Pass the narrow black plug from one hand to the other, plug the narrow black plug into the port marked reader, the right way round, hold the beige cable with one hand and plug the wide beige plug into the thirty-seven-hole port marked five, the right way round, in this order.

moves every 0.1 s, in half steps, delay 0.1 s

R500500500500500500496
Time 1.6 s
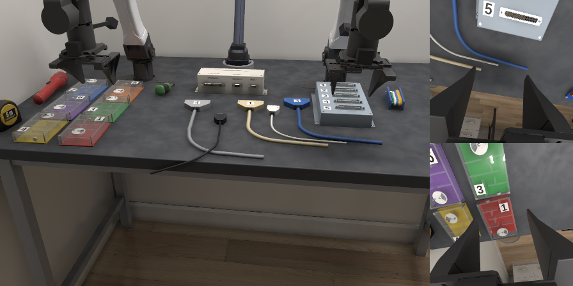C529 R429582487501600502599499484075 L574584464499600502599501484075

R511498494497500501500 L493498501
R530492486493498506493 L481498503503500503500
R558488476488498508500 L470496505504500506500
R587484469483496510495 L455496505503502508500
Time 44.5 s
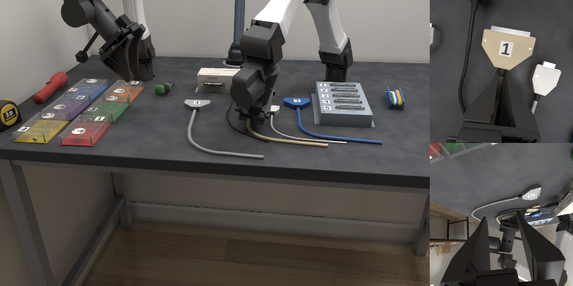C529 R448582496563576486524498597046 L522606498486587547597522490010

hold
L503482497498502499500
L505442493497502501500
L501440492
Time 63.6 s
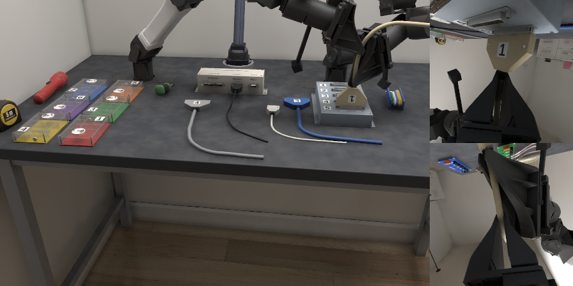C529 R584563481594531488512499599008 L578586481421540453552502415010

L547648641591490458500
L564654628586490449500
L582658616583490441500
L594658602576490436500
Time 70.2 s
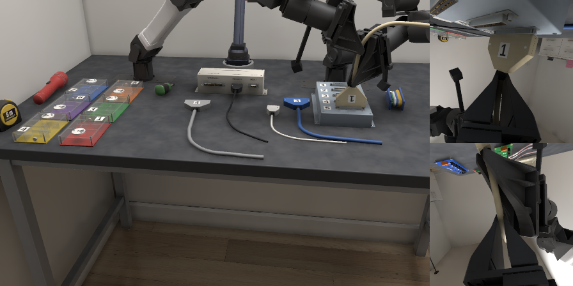C529 R584564482595531490511499599008 L578586481420538454551502414010

L594660576
L577656586567490433500
L559652598570490440500
L538648611576492447500
L529642618578492452500
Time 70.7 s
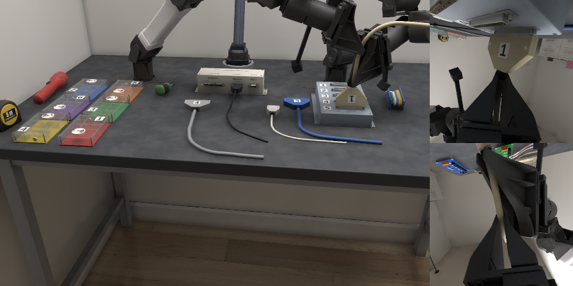C529 R584564481595531490511499599008 L578587481420538454551504414010

L537650619580494453500
L549658622581494451500
L551658623
hold
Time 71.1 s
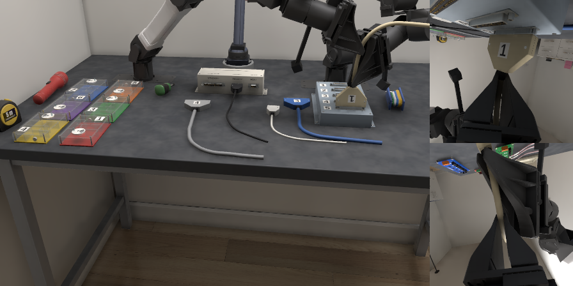C529 R584564481594531489511499599008 L578587481420539454552504414010

hold
R505532489498504504500 L542634602566496456500
R511508489494504500500 L536610580553496461500
R512504488494504500500 L531586561540496467500
L524566540529498473500
L519546521517498479500
R510504487493504497500 L514522504504498484500
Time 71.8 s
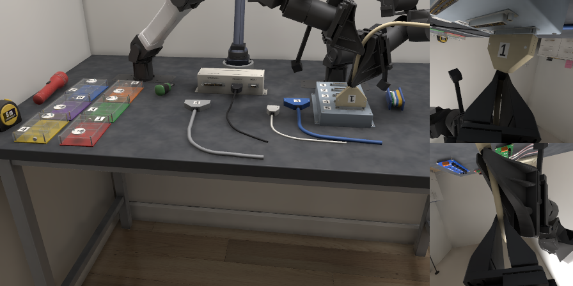C529 R584563481594531490511499599008 L578585481420538453551501414010

L508494490493500491500
R509508489494504500500 L503468482484502498500
L499450476474506500500
R507506488 L494434472468508504500
L493430471467508506500
L494434472470508505500
R508510490496504500500 L496452479476506501500
R506514490 L498470484483504499500
L502474486486504498500
hold
L500474485
hold
R500500500500500500500 L500500500500500500500
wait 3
R501502498500502500516 L500500500498500499514
hold
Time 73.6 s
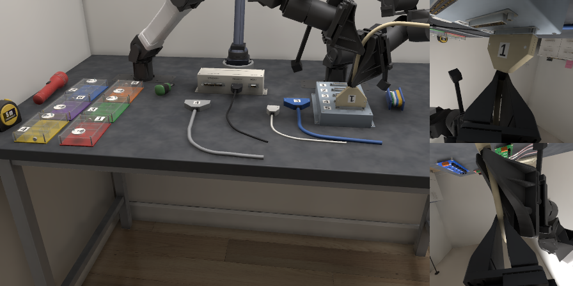C529 R584563481594531490511498599008 L578585480420537452551500414010

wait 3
L500500500500500500500
hold
hold
R483498495494504500500 L513478501498496499500
R460494492492504499500 L525458502496492500500
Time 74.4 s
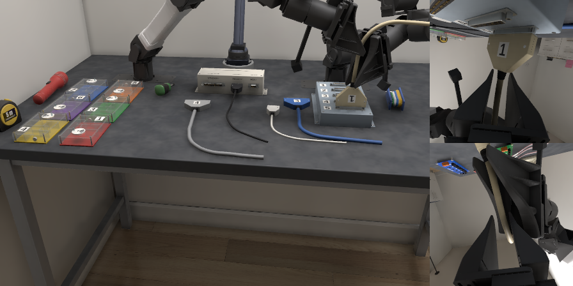C529 R584563481595531490511499599024 L578585480420537452552499414024

R430484501 L540452514496484500500
R408466503 L544460529496480498500
R403456505494502498500 L536470534496478500500
R415454506 L524480532497482501500
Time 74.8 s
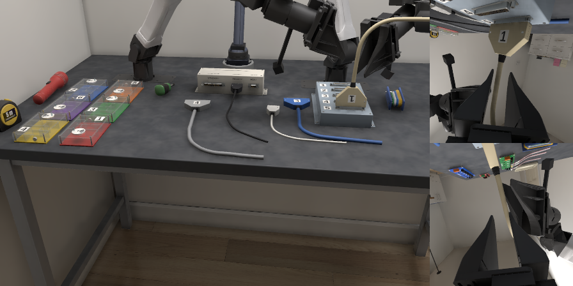C529 R570564482594533488513500599024 L585579485426537444561501421024

R438464509 L513488527497486501500
R455476509 L506494522499490502500
R474486506
hold
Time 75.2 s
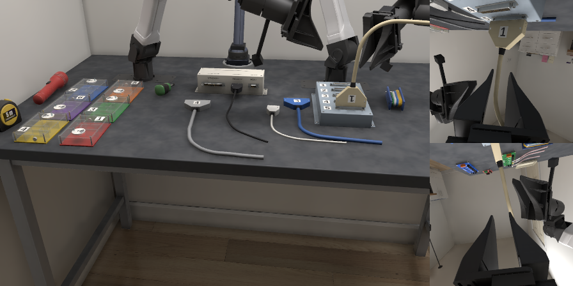C529 R560560483594532487514501599024 L588576489432537437568500427024

hold
hold
hold
hold
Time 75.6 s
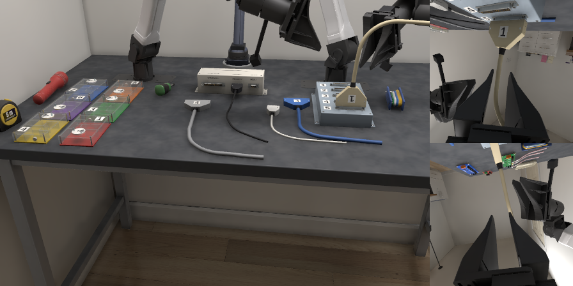C529 R559561483594533487514501599024 L588576489432537437568500427024

hold
hold
hold
hold
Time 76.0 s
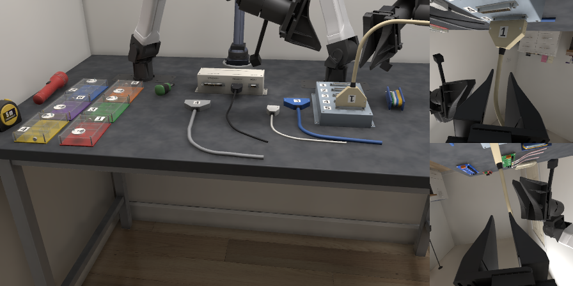C529 R559561483594533487514501599024 L588576489432537437568500427024

done
